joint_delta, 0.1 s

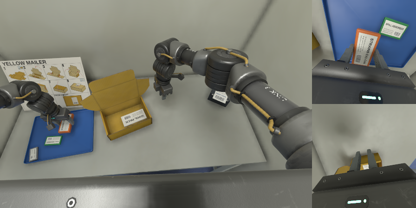R joints 71 -3 -93 43 -75 -12 23, 585 -53 155, 0 0 -100, -93 -37 0, 20. L joints 55 51 -87 71 -60 -12 109, 478 468 78, 0 0 -100, -6 100 0, 56. Torso joints 947. Base. Camera 119 -2 828, 52 -2 -85, -3 -100 0

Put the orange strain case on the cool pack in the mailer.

R500502501503500499502500 L512514508534477493519497 B500500500
